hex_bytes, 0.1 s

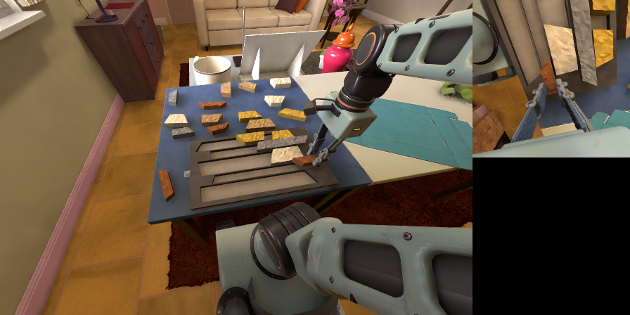R 244 384 288, 0 100 0, -18 0 98, 25. Base. Camera 1252, 0 81 59, 100 0 0

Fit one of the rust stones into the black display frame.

7FB7FE812800800800E7D800800800
